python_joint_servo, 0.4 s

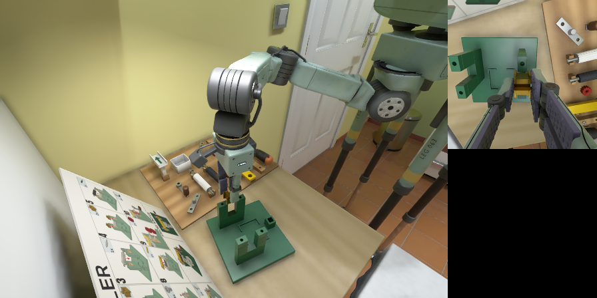R joints 27 106 -84 79 -75 99 47, 785 142 145, 0 0 -100, 12 -99 0, 21. Torso joints 587. Base. Camera 895 455 532, -22 -75 -62, -96 29 -1
arm.servo_j([0.470, 1.850, -1.468, 1.383, -1.317, 1.720, 0.827])
arm.gripper.move(0.021)
torso.move(0.587)
base.move(0.000, 0.000, 0.000)

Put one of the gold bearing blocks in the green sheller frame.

arm.servo_j([0.474, 1.840, -1.476, 1.398, -1.324, 1.709, 0.835])
arm.gripper.move(0.000)
